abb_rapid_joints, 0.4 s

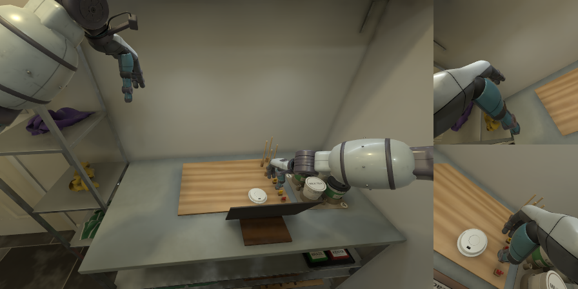R joints 103 63 -122 106 39 -38 70, 681 -361 111, 3 -1 -100, 100 5 3, 46, tips 21 25 153, 34 91 155, 9 92 154. L joints 90 39 -46 100 56 -103 43, 742 196 560, 0 0 -100, -100 0 0, 119, tips 22 14 152, 30 -130 154, 6 -130 154. Torso joints 550. Base. Camera 140 -10 746, 81 -10 -58, -12 -99 0
T_ROB_R: MoveAbsJ [103.2,63.5,-122.3,105.7,38.9,-37.9,70.2], vmax, fine, tool0;
T_ROB_R: g_MoveTo 46.3;
T_ROB_R: Set_thumb [21.5,24.8,152.9];
T_ROB_R: Set_index [33.5,91.5,154.6];
T_ROB_R: Set_middle [8.8,91.5,154.2];
T_ROB_L: MoveAbsJ [90.5,38.9,-46.4,100.1,56.0,-103.4,42.9], vmax, fine, tool0;
T_ROB_L: g_MoveTo 119.0;
T_ROB_L: Set_thumb [21.5,13.6,151.9];
T_ROB_L: Set_index [29.9,-129.6,153.6];
T_ROB_L: Set_middle [5.8,-130.1,154.5];
Set_torso [549.9];
Set_base [0.0,0.0,0.0];

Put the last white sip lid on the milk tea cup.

T_ROB_R: MoveAbsJ [98.5,60.6,-121.2,104.2,35.7,-34.8,70.8], vmax, fine, tool0;
T_ROB_R: g_MoveTo 47.5;
T_ROB_R: Set_thumb [21.5,24.3,153.0];
T_ROB_R: Set_index [33.8,92.4,154.8];
T_ROB_R: Set_middle [8.8,91.8,154.6];
T_ROB_L: MoveAbsJ [90.4,38.9,-46.4,100.2,56.0,-103.3,43.0], vmax, fine, tool0;
Set_torso [550.8];
